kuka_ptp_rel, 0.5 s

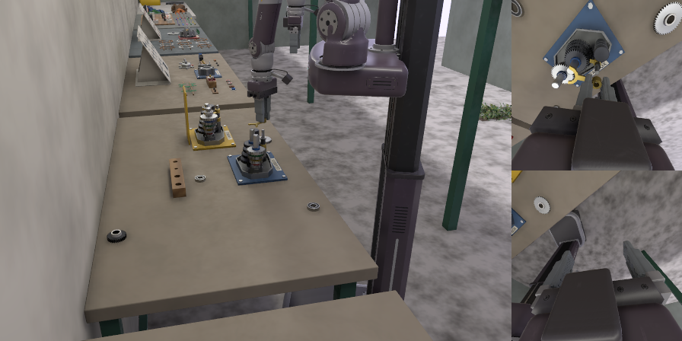R joints 54 27 -6 136 1 23 -54, 240 -434 311, 0 0 -100, 0 -100 0, 94. L joints -41 15 65 83 -1 18 12, 298 -14 165, -1 1 -100, -48 -88 -1, 19. Torso joints 919. Base. Camera 61 1400 648, 17 -89 -43, -98 -18 -1

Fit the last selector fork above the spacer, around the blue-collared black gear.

R: PTP_REL {A1 -0.01, A2 0.09, A3 -0.01, A4 -0.12, A5 0.00, A6 0.07, A7 0.01}
L: PTP_REL {A1 0.09, A2 2.49, A3 0.30, A4 -1.82, A5 0.97, A6 -1.12, A7 -0.85}
L: GRIP(0.3)
